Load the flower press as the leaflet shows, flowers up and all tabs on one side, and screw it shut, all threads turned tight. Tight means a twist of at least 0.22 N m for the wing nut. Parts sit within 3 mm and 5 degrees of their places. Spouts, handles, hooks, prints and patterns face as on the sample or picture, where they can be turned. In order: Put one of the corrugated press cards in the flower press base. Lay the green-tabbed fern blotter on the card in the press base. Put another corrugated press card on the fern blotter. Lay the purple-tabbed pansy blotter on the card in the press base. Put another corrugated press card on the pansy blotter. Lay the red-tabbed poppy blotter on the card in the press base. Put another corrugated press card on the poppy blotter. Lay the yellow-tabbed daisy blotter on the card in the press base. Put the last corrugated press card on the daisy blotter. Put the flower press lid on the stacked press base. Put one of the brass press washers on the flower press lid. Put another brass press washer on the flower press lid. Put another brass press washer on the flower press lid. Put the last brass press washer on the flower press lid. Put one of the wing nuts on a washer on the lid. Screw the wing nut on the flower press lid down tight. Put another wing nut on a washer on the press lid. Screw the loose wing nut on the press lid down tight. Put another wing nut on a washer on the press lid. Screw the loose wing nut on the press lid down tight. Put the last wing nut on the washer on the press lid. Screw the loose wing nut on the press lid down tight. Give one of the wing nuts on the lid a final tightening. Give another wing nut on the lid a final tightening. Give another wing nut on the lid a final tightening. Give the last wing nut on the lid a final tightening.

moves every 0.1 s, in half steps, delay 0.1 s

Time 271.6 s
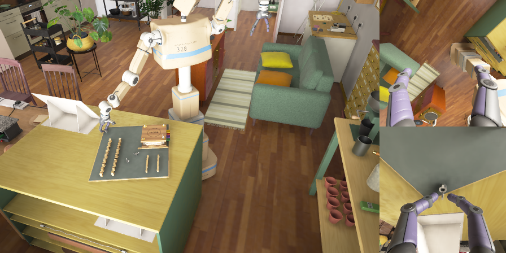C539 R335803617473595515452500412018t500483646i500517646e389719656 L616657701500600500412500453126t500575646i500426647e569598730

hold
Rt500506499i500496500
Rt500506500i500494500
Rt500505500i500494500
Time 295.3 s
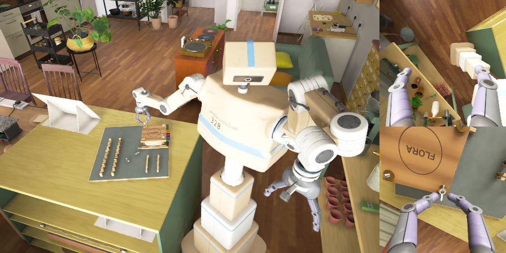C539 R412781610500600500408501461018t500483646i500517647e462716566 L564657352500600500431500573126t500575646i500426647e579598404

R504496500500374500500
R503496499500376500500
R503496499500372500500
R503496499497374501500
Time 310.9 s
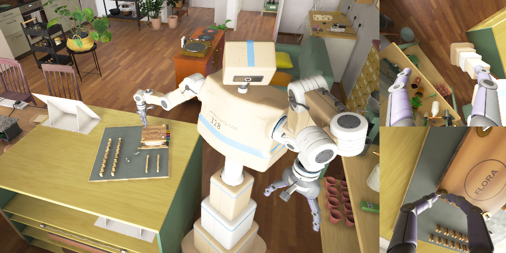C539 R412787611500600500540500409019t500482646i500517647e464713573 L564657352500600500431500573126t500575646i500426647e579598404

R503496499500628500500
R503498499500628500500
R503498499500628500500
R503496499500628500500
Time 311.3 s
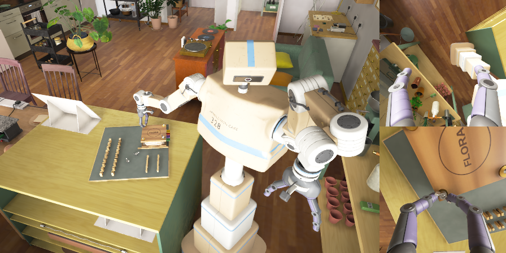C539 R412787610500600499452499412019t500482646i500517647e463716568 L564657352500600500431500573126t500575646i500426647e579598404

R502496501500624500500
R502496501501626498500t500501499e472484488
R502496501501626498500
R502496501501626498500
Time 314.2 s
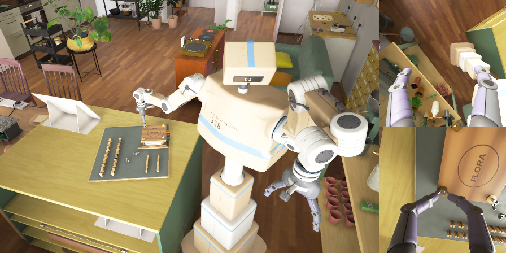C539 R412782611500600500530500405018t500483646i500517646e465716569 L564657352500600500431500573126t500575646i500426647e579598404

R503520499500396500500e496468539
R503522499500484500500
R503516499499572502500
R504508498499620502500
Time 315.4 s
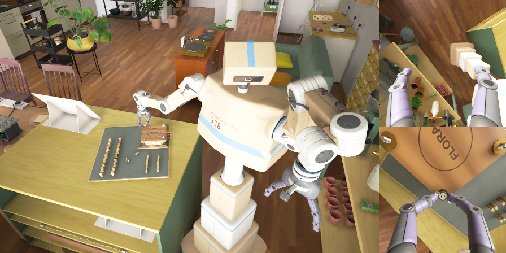C539 R412787610500600499426500433019t500482646i500517646e462715567 L564657352500600500431500573126t500575646i500426647e579598404

R502496501501628498500t500501500e468480491
R502496501501626498500
R504498500500626500500t500502500
R504496500500626500500
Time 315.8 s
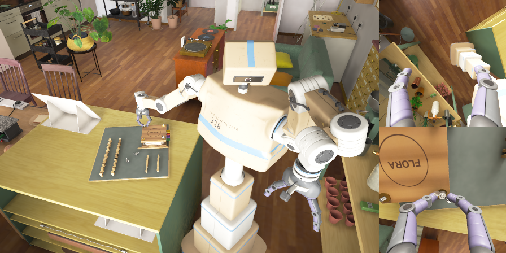C539 R412787610500600500402500517019t500481646i500517647e457712565 L564657352500600500431500573126t500575646i500426647e579598404

R504496500500626500500
R503496499501616498500i500500499
R503496499501608498500
R503496499500604500500
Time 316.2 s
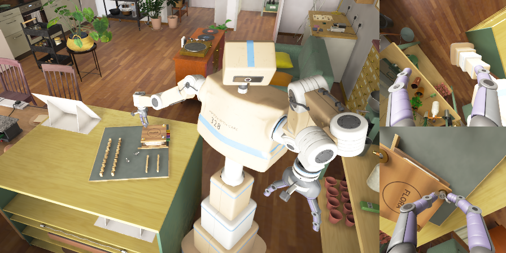C539 R412787611500600500450500587019t500482646i500517647e451706565 L564657352500600500431500573126t500575646i500426647e579598404

R503496499500594500500t500502499i500499499
R503496499500558500500
R502496501500522500500
hold
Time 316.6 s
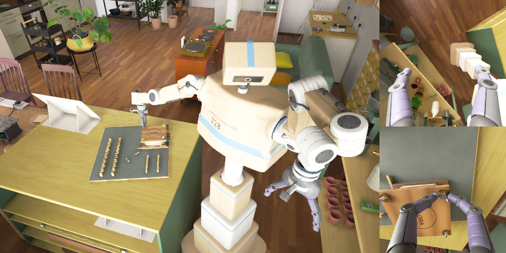C539 R412787610500600500509500600019t500482646i500518647e448701567 L564657352500600500431500573126t500575646i500426647e579598404

Rt500502500
R503490499
R502468497500502500500
R498450483501506503500t500503499i500498500
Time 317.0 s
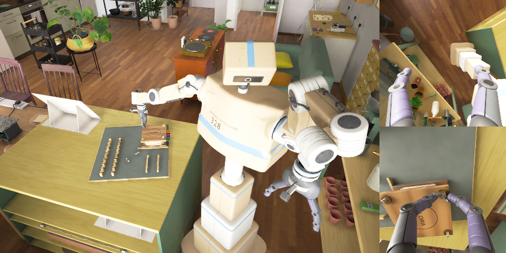C539 R412787610500600500510500599019t500482646i500517646e448701567 L564657352500600500431500573126t500575646i500426647e579598404

R490460446500518507500
R483486407501530510500t500500499i500499500
R481506387503536511500t500498500i500501500
R478516383505540512500
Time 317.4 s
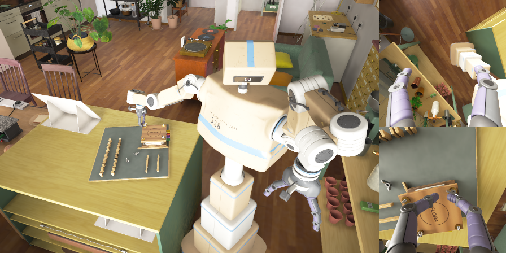C539 R409781601496600501522500598015t500485645i500516646e446705557 L564657352500600500431500573126t500575646i500426647e579598404

R479518386505540512500
R478520387505538512500
R479518390506536513500
R478518392507538511500
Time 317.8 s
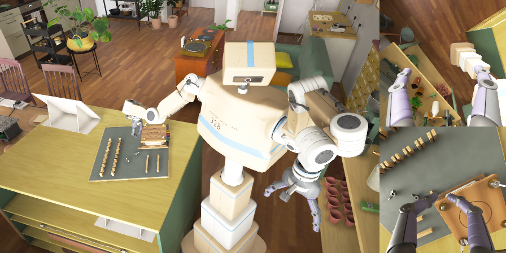C539 R404785577488599507548499587018t500483646i500517646e448713533 L564657351500600500431500573126t500575646i500426647e579598405

R477518389507538511500
R475518388508538510500
R477518389510538511500
R477518396510536511500
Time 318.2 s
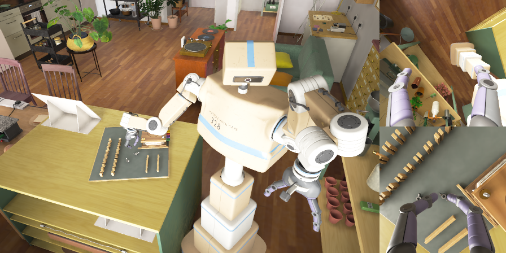C539 R399789555484597516570499571018t500483646i500517646e452713512 L564657351500600500431500573126t500575646i500426647e579598405

R482514415509528508500
R489510440506522506500
R495504469
hold
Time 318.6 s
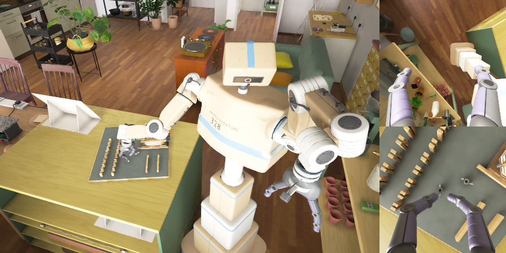C539 R395792538483595525582499557018t500483646i500517646e454708502 L564657351500600500431500573126t500575646i500426647e579598405

R501496503500500500500
hold
hold
hold
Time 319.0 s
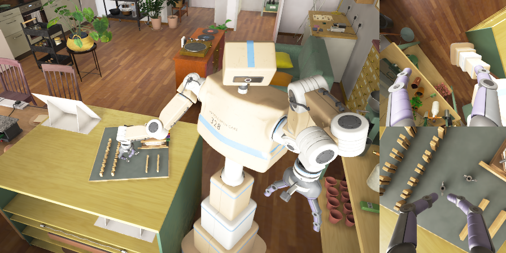C539 R394793536483595526584500554018t500483646i500517646e454708501 L564657351500600500431500573126t500575646i500426647e579598405

R503498502
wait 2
R502500501
R502514501
R503528502500498500500
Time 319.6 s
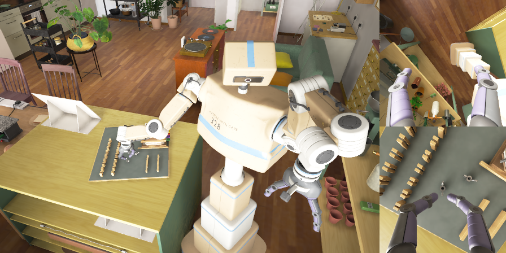C539 R394793536483595526584500554018t500483646i500517646e454708501 L564657351500600500431500573126t500575646i500426647e579598405

R503536502
R503534502
R502528501
R502522501
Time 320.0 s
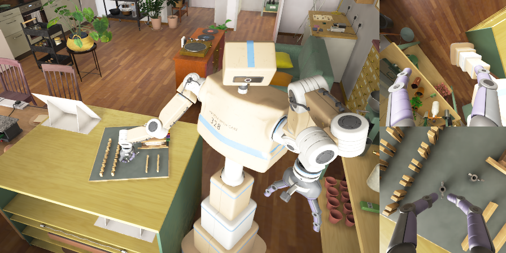C539 R394801536484595526584499554018t500483646i500517646e453710505 L564657351500600500431500573126t500575646i500426647e579598405

R503512502
hold
hold
hold
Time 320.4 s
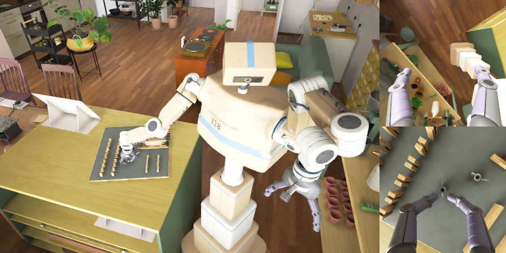C539 R394804536483595526584500555018t500483646i500517646e453711507 L564657351500600500431500573126t500575646i500426647e579598405

Rt500504500i500496500
hold
Ri500496500
Rt500504500i500495500
Rt500504500
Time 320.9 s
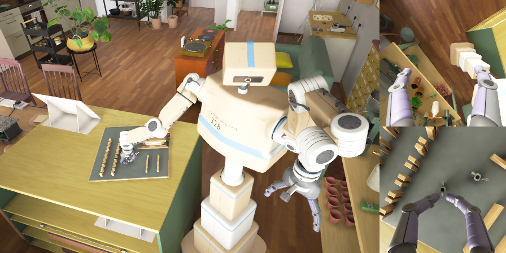C539 R394804536483595526584500555011t500486646i500513646e453711507 L564657351500600500431500573126t500575646i500426647e579598405

Ri500495500
Rt500504500i500495500
Rt500504500i500495500
Rt500500501i500499500
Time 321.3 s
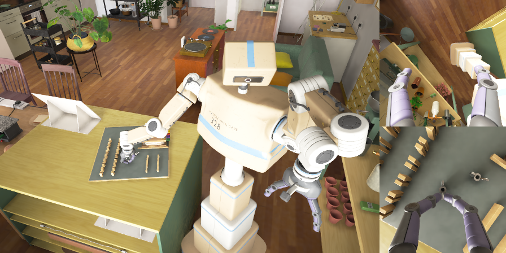C539 R394804536483595526584500555002t500490646i500509647e453711507 L564657351500600500431500573126t500575646i500426647e579598405

Rt500502498i500495497
R502498501t500505497i500490495
Rt500508496i500487494
Ri500489495
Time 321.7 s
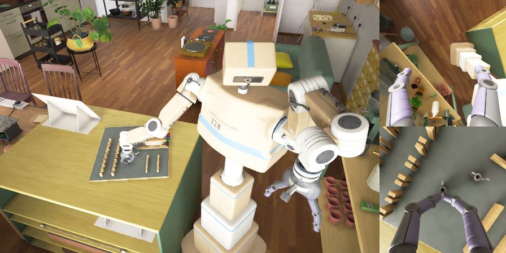C539 R394804536483595526584500555000t500491645i500507646e453711507 L564657351500600500431500573126t500575646i500426647e579598405

Ri500489495
Rt500508497
hold
R504482505500496500500
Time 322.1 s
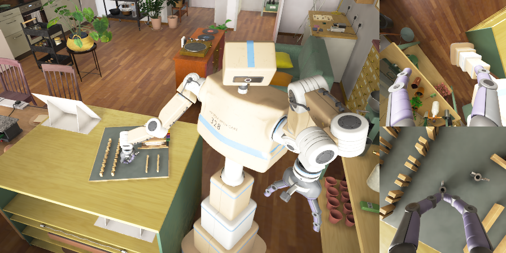C539 R394804536483595526584500555000t500491645i500507646e453711507 L564657351500600500431500573126t500575646i500426647e579598405

R505458507500488500500
R508444521500464500500
R518448541500432500500
R523458555498406499500
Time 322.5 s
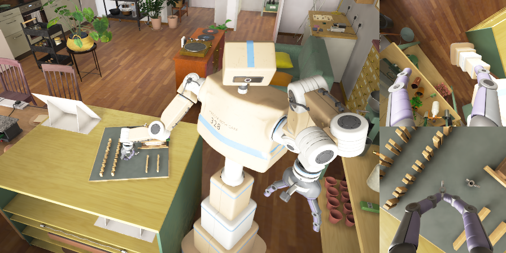C539 R395796539479595523573500568000t500491646i500507646e456712503 L564657351500600500431500573126t500575646i500426647e579598405

R522468562500398500500
R519476562499398502500
R518478564500396500500
R519476562500396500500
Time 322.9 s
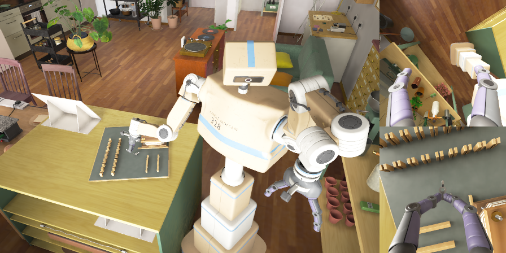C539 R399790550469595504511500599000t500491646i500507646e465722510 L564657351500600500431500573126t500575646i500426647e579598405

R518476564500394500500
R519476562498396499500
R519476562498396499500
R520476561498398499500
